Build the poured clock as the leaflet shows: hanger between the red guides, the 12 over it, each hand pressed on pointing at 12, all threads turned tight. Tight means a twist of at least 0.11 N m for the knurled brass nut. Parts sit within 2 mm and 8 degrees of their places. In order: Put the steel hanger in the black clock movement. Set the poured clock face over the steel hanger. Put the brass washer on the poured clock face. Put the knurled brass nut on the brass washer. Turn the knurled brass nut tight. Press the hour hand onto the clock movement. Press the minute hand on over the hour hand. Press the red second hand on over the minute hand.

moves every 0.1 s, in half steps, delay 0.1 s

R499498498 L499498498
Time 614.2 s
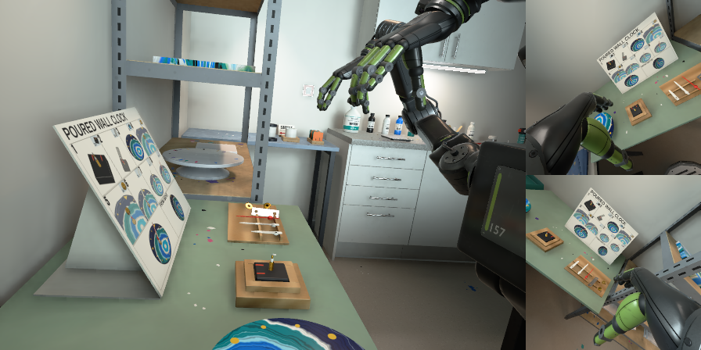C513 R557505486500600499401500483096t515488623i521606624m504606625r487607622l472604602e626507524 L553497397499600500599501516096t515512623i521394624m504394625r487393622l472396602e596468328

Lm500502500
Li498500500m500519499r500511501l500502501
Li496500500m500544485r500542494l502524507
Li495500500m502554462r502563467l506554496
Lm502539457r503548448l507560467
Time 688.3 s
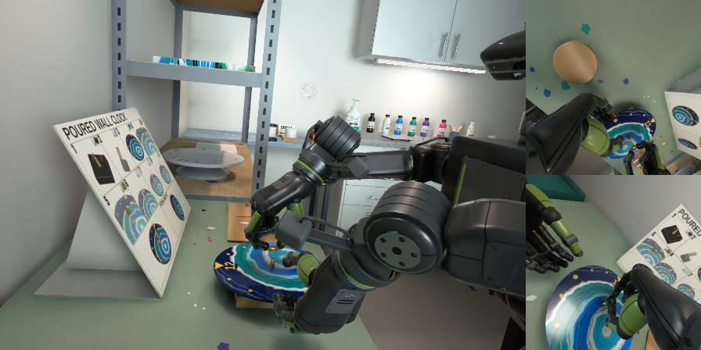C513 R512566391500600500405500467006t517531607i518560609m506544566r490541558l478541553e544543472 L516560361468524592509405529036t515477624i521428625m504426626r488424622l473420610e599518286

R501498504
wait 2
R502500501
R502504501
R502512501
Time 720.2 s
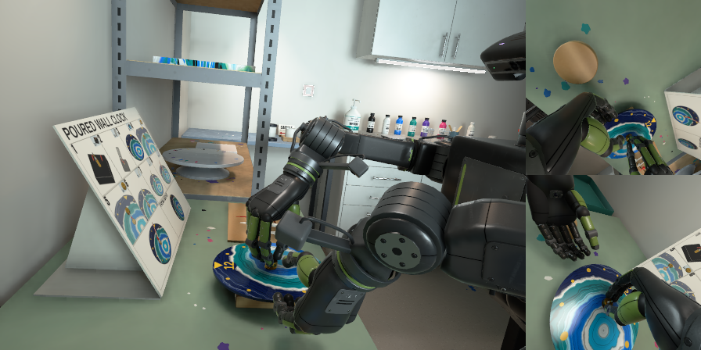C513 R513567391502600500410502456009t515535624i524559626m507559626r490540566l479539560e544524477 L516560361468524592509405529036t515477624i521428625m504426626r488424622l473420610e599518286

R501502502501614502500e497482403
R501502502501616502500e506468396
R501502504501616504500t500503499l500500499e516454395
R501494504503590503500t501508498i500498500m500497499r500500498l500500498
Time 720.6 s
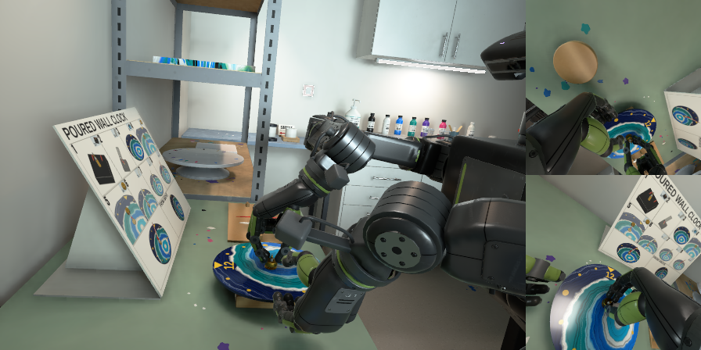C513 R513568391502600499407503537010t515534624i523559625m506558625r490540566l479539560e545517456 L515560361468525592509405529036t515477624i521428625m504426626r488424622l473420610e598517286

R501480502503544503500r500500497l501500497e513478454
R501478502501512502500r500500497
R501484504t501505498i500498499m500497498r500500497l501500497
Rt500494502i500501501m500503501r500500502l500500502
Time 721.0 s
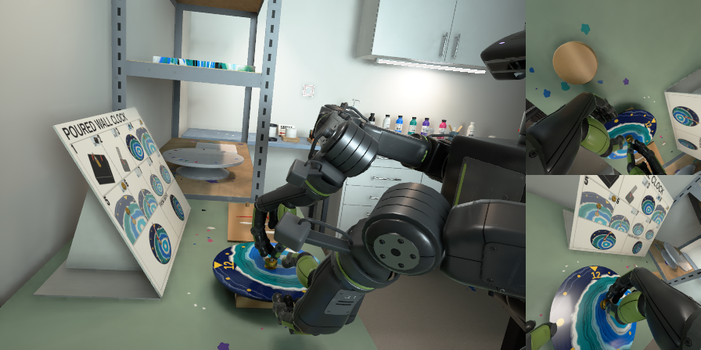C513 R513565391501600500422501563001t516541623i523557625m506555624r490540563l479539557e546514451 L515560361468525592509405529036t515477624i521428625m504426626r488424622l473420610e598517286

Rt499492503r500500502l500500502
Rr500500502
Rt500498500r500500502l500500501
R502498501500492500500t500501499l500500501
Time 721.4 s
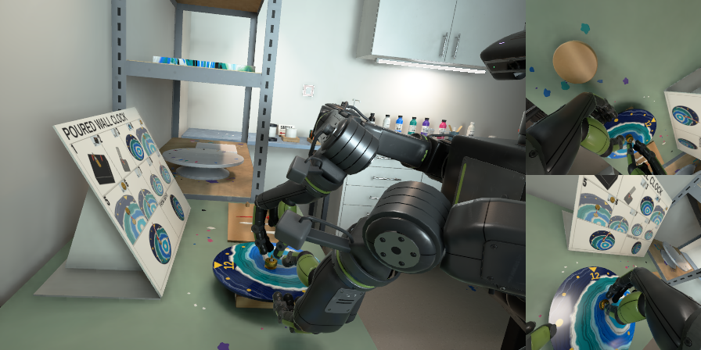C513 R513565391501600500422501563010t515534625i523558626m506558625r490540565l479539558e546514451 L515560361468524592509405529036t515477624i521428625m504426626r488424622l473420610e599517286

R502498501500454500500e499476538
R501498504498412501500
R502498506499392498500
R503502503499388498500
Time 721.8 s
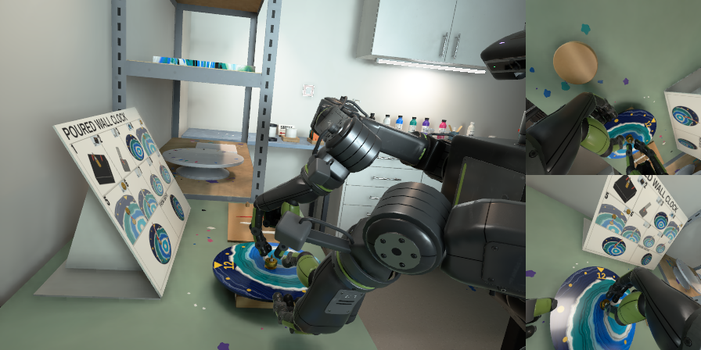C513 R513565391501600500403501525009t515535624i523558626m506558625r490540566l479539559e545512465 L516560361468524592509405529036t515477624i521428625m504426626r488424622l473420610e598517286

R502502501498388499500
R502502501498388499500e503528585
R502500501498394501500
R502498501498404501500
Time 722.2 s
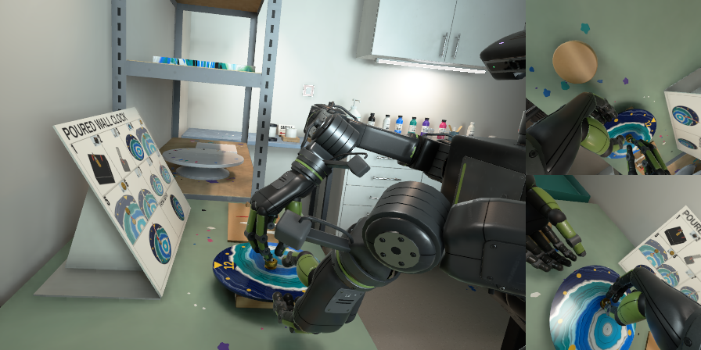C513 R513565391502600501416502446009t515535624i523558626m506558625r490540566l479539559e545517482 L515560361468525592509405529036t515477624i521428625m504426626r488424622l473420610e599517286

R501500502498410499500
R501500502498412499500
R501500502498412501500
R502498501498410501500e489552464
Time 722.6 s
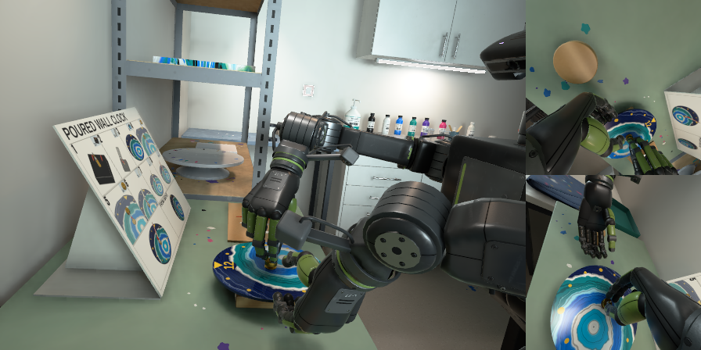C513 R513566391501600500467500406009t515535624i523558626m506558625r490540566l479539559e545526484 L515560361468525592509405529036t515477624i521428625m504426626r488424622l473420610e599517286

R501500502500406500500e488554439
R501502502500400500500
R502500501500394500500
R502500501498414501500
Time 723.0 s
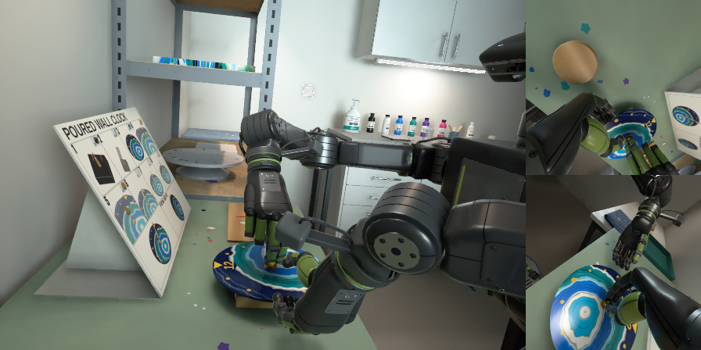C513 R513566391501600500536499407009t515535624i523558626m506558625r490540566l479539559e543534468 L515560361468524591509405529036t515477624i521428625m504426626r488424622l473420610e599518286

R502508501500456500500
R501510504502512501500
R502506506502568501500
R502506506501600502500e503508597
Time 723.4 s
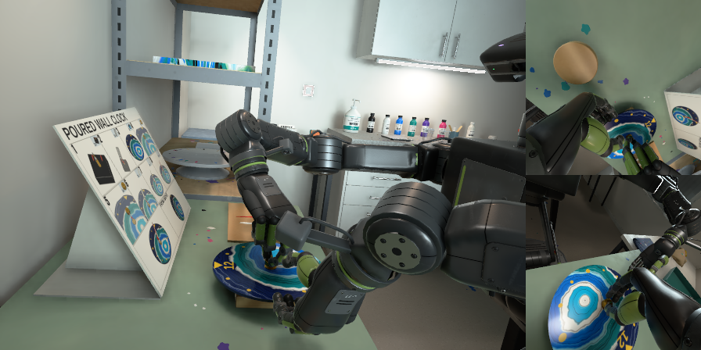C513 R513567391501600500551499414008t514535624i523558626m506558625r490540566l479539559e543535469 L516560361468524592509405529036t515477624i521428625m504426626r488424622l473420610e599518286

R501506504500606500500
R501506504498600501500t502499501
R501504502499594502500i500500499m501499500
R501504502501592502500t503499501e506460527
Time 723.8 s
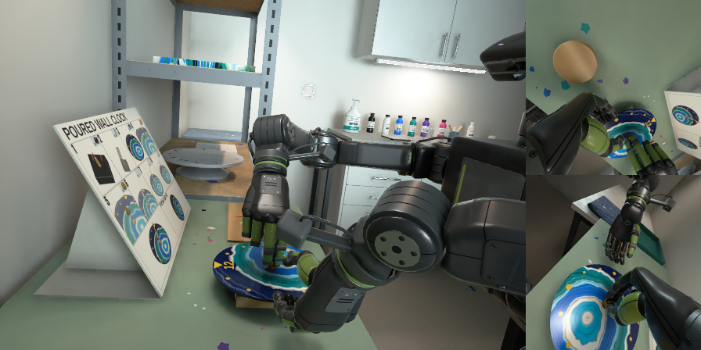C513 R513567391501600500480500402009t514536624i524559626m506559625r490540566l479539559e544532484 L516560361468525592509405529036t515477624i521428625m504426626r488424622l473420610e599518286

R501506502500590500500e504448507
R503506503498590501500
R503504503499594502500t502498501
R502504501501602502500i500499500
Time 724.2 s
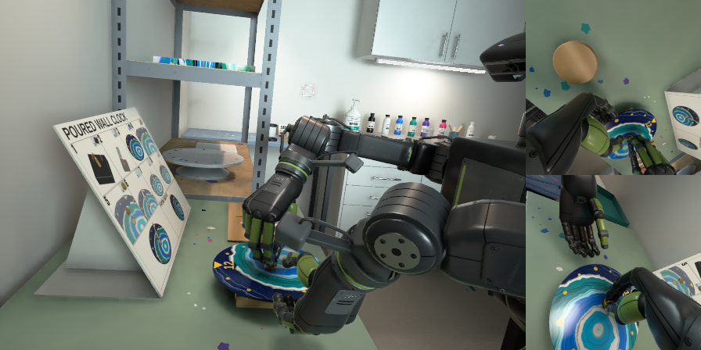C513 R513567391502600500424501435009t515536624i524559625m507559626r490540566l479539559e545522482 L516560361468524592509405529036t515477624i521428625m504426626r488424622l473420610e599518286

R502504501501610502500
R502504501499614502500m499499499
R502504501499614502500i500499500e500488396
R502504501501614502500i500499500m499500500e509476393
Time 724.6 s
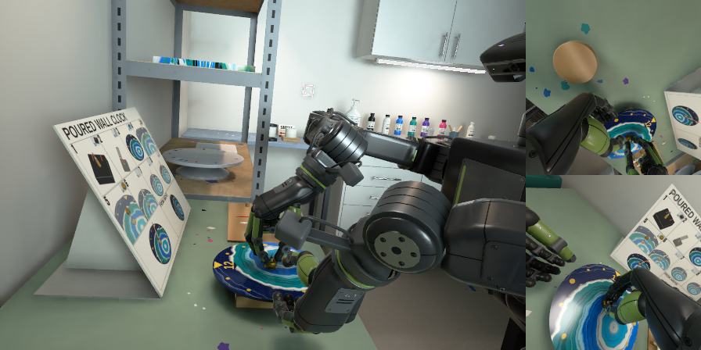C513 R513568391502600499400502509010t515534625i524559625m506558625r490540566l479539559e544519464 L516560361468524592509405529036t515477624i521428625m504426626r488424622l473420610e599518286

R500500500502604501500m500501500e517470399
R501488502501564504500t503501499
R501478502501512504500
R501482504501454502500t501501499e499478538
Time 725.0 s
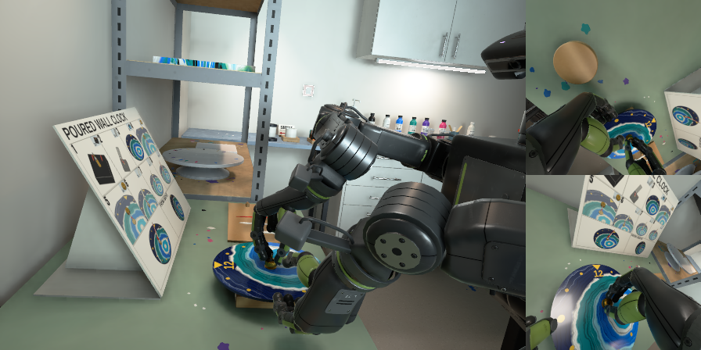C513 R513566391501600500422501562009t517534625i524558625m506559625r490540566l479539559e546514452 L515560361468524592509405529036t515477624i521428625m504426626r488424622l473420610e598517286

R501492504500410500500t498500500
R503498503499390498500i500501500
R502500501498386499500
R502502501498386501500
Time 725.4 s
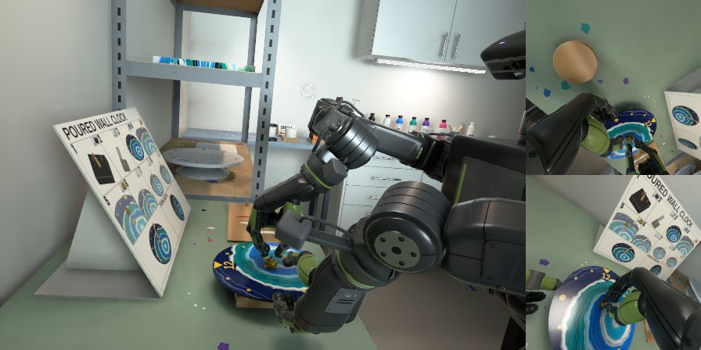C513 R513565391502600500400502502009t515535624i524558625m506559625r490540566l479539559e545514470 L516560362468525592509405529036t515477624i521428625m504426626r488424622l473420610e598517286

R502502501498388501500
R502500501498396501500
R502500501498406499500
R502500499498410499500
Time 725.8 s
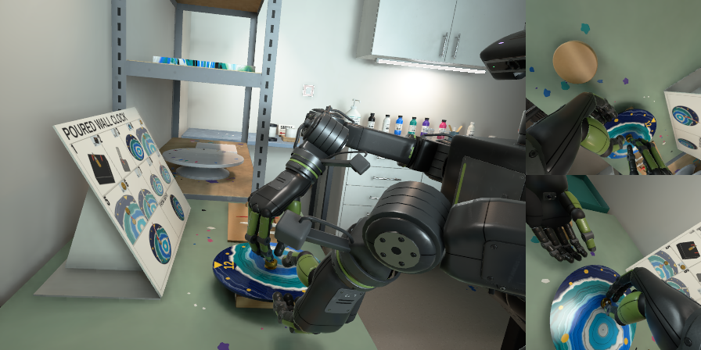C513 R513566391501600501428501431010t515535624i524559625m506559625r490540566l479539559e545521484 L515560361468525592509405529036t515477624i521428625m504426626r488424622l473420610e599517286

R500500500498412499500
R501498502498412501500
R502500501498408501500e492524467 Le498502501
R502500501500406500500
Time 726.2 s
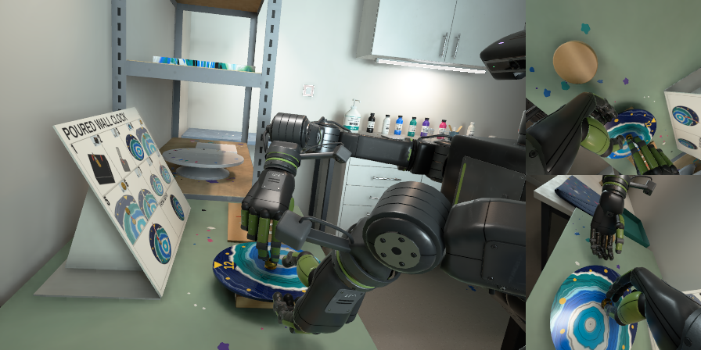C513 R513566391501600500485500401010t515535624i524559625m506559625r490540566l479539559e544529482 L515560361468525592509405529036t515477624i521428625m504426626r488424622l473420610e599517286

R501498502500402500500
R501500502500394500500
R502500501498416499500
R504498501498460499500
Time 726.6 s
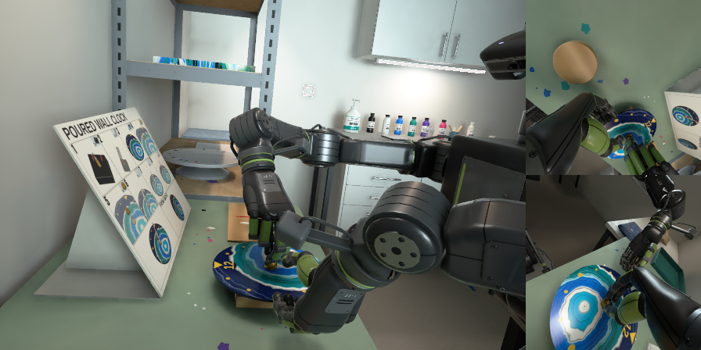C513 R513566391501600500554499416010t515535624i524559625m506559625r490540566l479539559e543531464 L515560361468525591509405529036t515477624i521428625m504426626r488424622l473420610e599518286

R504496505501490502500
R502498506
hold
R500502500
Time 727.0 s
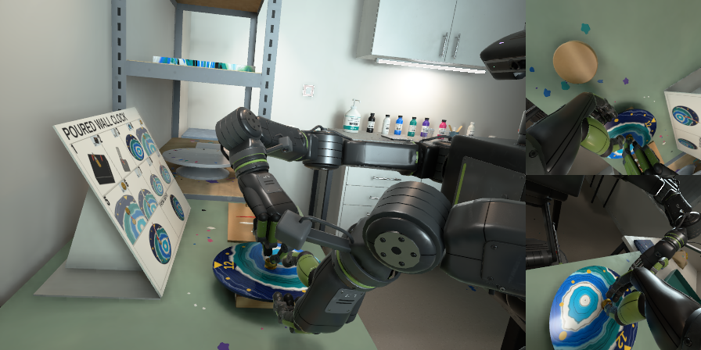C513 R513566391501600499562499422010t515535624i524559625m506559625r490540566l479539559e543531463 L516560362468525592509405529036t515477624i521428625m504426626r488424622l473420610e599517286

R500508500
R501510502500530500500e498504536
R501506504500574500500e501502585
R504504505500598500500t500501500
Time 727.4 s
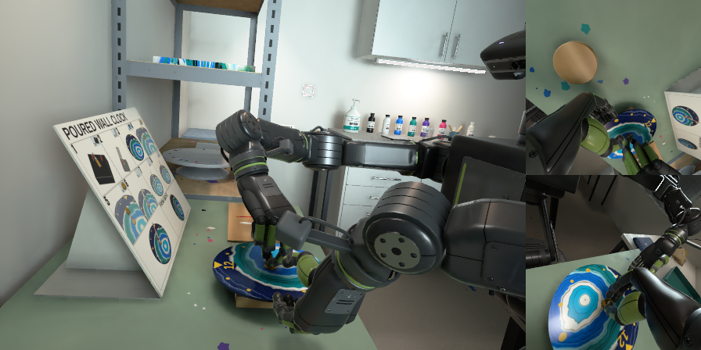C513 R512568391501600500549500413010t515534624i524559625m506559625r490540566l479539559e543531471 L515560361468524592509405529036t515477624i521428625m504426626r488424622l473420610e599518286

R503504503500600500500i500499500e512476586
R502504501500596500500
R502504501498592501500m500499500
R502504501498588501500t502501500
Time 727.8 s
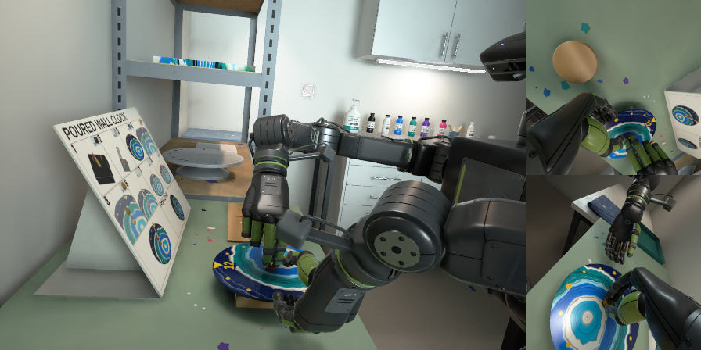C513 R513568391501600501480501402010t514534624i524559625m506560625r490540566l479539559e545524484 L516560361468524592509405529036t515477624i521428625m504426626r488424622l473420610e599518286

R501504504498586501500t502502500m500499500
R501504504500586500500i499499500m500498500e499476484
R501504502501588502500
R501504502501598502500
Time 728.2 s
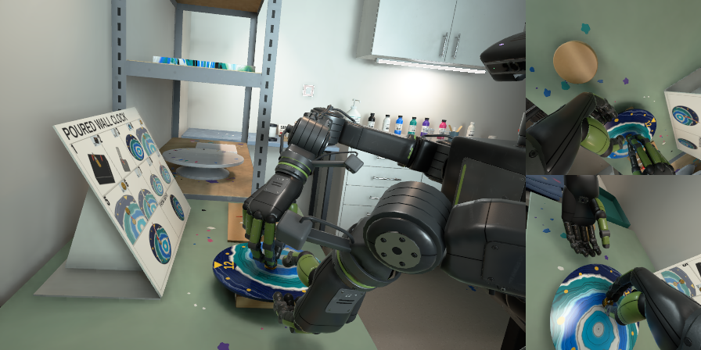C513 R513567391502600500426501432010t514534625i524559626m506559625r490540566l479539559e545517482 L516560361468524592509405529036t515477624i521428625m504426626r488424622l473420610e599518286

R501504502501608502500t502502499
R501504502501614502500t502503499m501499500
R501502504501614502500e500490398
R501502504501614502500i500499500
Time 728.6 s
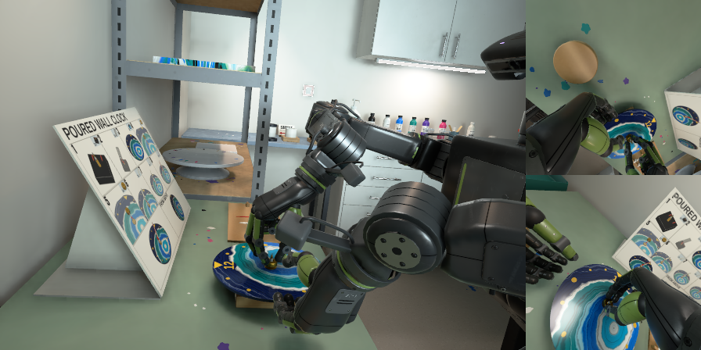C513 R513568391502600499400502504010t515533625i523558625m507558625r490540566l479539559e545513465 L516560361468525592509405529036t515477624i521428625m504426626r488424622l473420610e598518286

R501500502501610502500t502504499e510506397
R502490501502572501500
R502478501502524499500t503505499m499500500
R503480503500464500500
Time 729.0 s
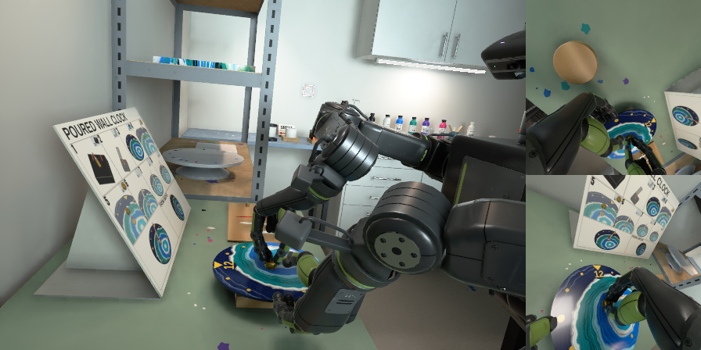C513 R513567391502600500421501562007t516536624i523558625m507558626r490540566l479539559e546513451 L515560361468524592509405529036t515477624i521428625m504426626r488424622l473420610e598517286

R504490505498416501500t499499501i500501500e492486576
R504498505500394500500t498497501m500501500e490506597
R503500503500388500500
R502504499499386498500
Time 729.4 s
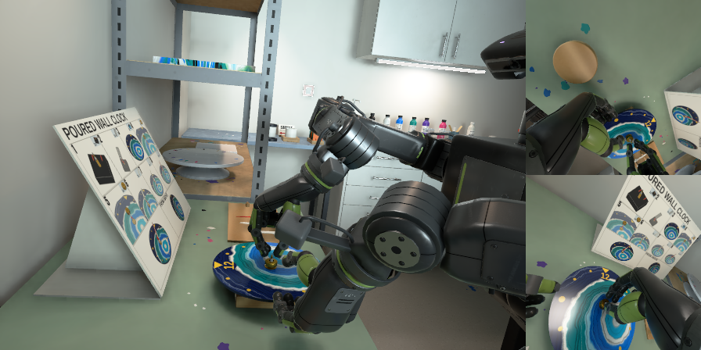C513 R513565391501600500400501506008t516536624i523558625m506558626r490540566l479539559e545514469 L516560362468525592509405529036t515477624i521428625m504426626r488424622l473420610e598518286

R502502499499388498500e502528583
R502502501498396501500
R502498501498404499500
R501500502498408499500
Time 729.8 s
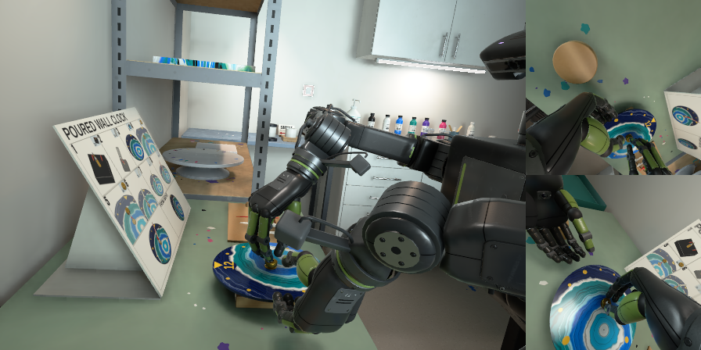C513 R513566391501600501426501433009t515535625i523558625m506559626r490540566l479539559e545520484 L515560361468524592509405529036t515477624i521428625m504426626r488424622l473420610e599518286

R500500500498410499500
R501500502498412499500
R502500501498410499500
R502500501498408501500
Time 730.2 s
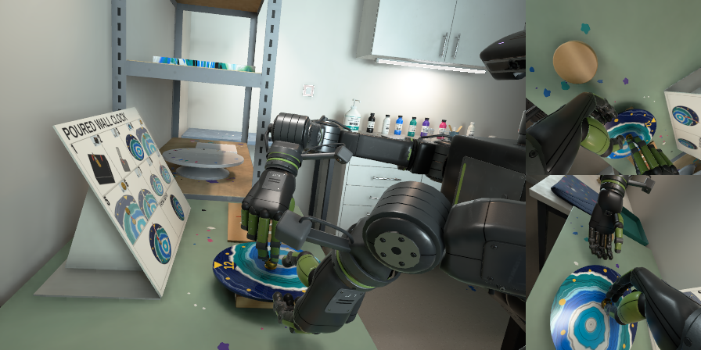C513 R513566391501600500482500402009t515535625i523558625m506559626r490540566l479539559e544529482 L515560361468525592509405529036t515477624i521428625m504426626r488424622l473420610e599518286

R502500501500402500500
R501500502500394500500
R502502501498410501500
R502508501500452500500
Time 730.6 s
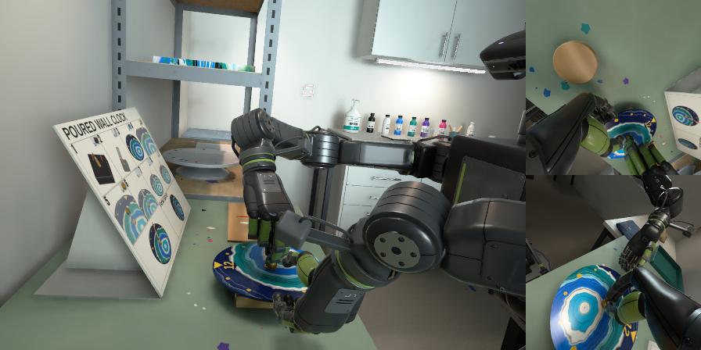C513 R513566391501600499552499414009t515535625i523558625m506559626r490540566l479539559e543532465 L515560361468525591509405529036t515477624i521428625m504426626r488424622l473420610e599518286

R501510504502506501500
R501508504502564501500
R502508506501598502500
R502506506500604500500
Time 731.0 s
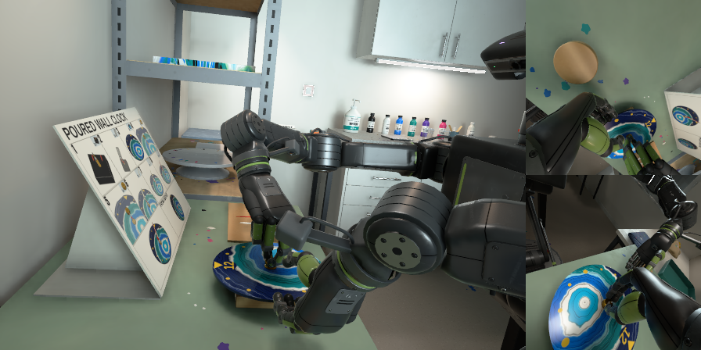C513 R513568391501600500536500407008t514536624i523559625m506559626r490540566l479539559e543534474 L516560361468524592509405529036t515477624i521428625m504426626r488424622l473420610e599517286

R501506504500600500500
R502506501500596500500m500498499
R502506501498592501500t502498501e507454531
R501506502499590502500t503498501
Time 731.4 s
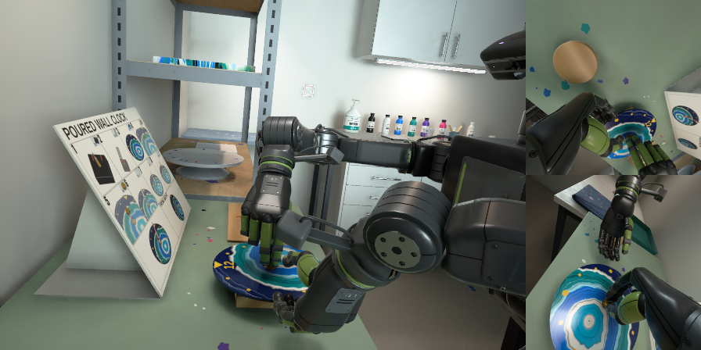C513 R513568391502600500466501406008t513536624i524559625m506559625r490540566l479539559e545528485 L516560361468524592509405529036t515477624i521428625m504426626r488424622l473420610e599517286

R501506504499590502500t503498501
R503506503498594501500i500499500
R502506501500602500500
R502504501501610502500t502498500e494472425
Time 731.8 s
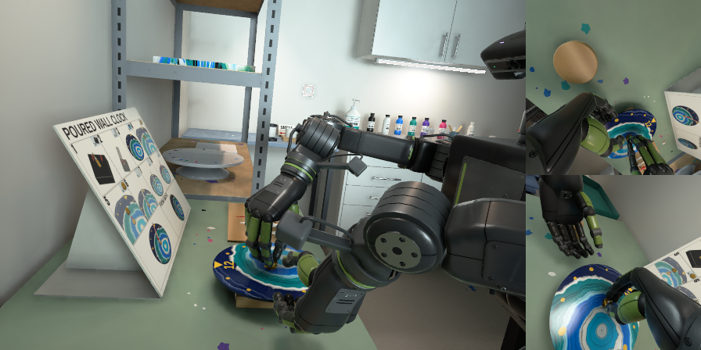C513 R513568391502600499415501448008t515536624i524559626m506558625r490540566l479539559e544521479 L516560361468524592509405529036t515477624i521428625m504426626r488424622l473420610e598517286

R502504501501614502500
R501504502501614502500e501488399
R502504501501614502500t502498500m500501500e509482393
R502500501501606504500i500500499e516480401
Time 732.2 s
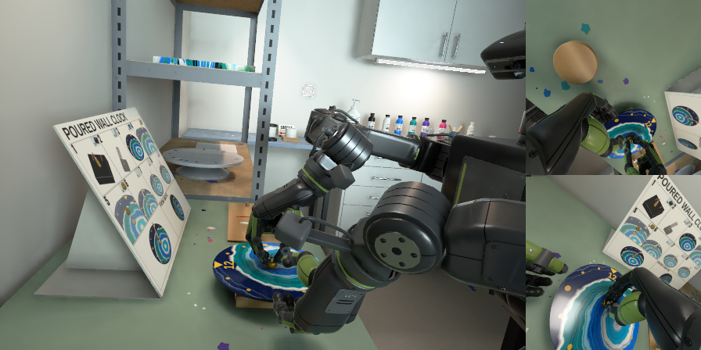C513 R513568391503600499404503527009t515535624i524558626m506558625r490540566l479539559e544516459 L516560361468525592509405529036t515477624i521428625m504426626r488424622l473420610e598517286

R502488501501568504500t503499501
R501478502
R501480504t500501500
R503490503t498501500i500500501
